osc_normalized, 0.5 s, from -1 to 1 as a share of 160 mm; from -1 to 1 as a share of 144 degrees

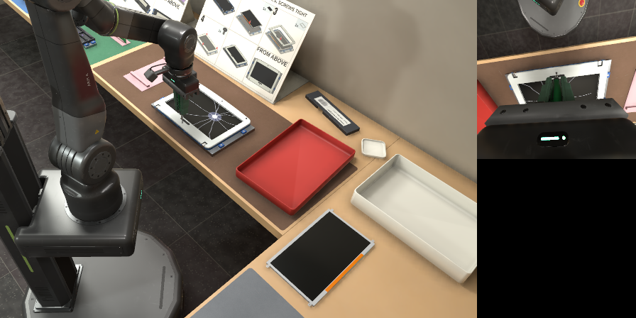R 289 216 84, -1 0 -100, -62 79 1, 17. Base. Camera 370 -765 900, 7 69 -72, 100 -4 5

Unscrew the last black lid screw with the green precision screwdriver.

[-0.002, 0.005, 0.005, -0.001, 0.000, -0.418, 0.86, 0.000, 0.000, 0.000]
